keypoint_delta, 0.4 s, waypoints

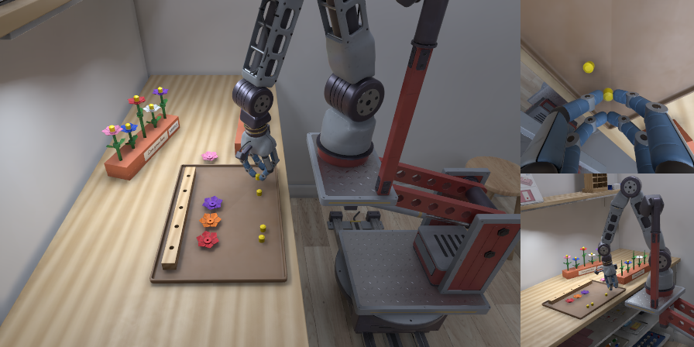R 10 614 822, 10 98 15, -84 0 54, 12, tips 18 -12 146, 18 15 146, -18 6 146, -18 -7 146. Base. Camera 658, 1 60 80, 100 -1 0

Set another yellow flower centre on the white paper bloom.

R493388602484500513501500495t500503499i500495499m500496498r500504499 B500500500
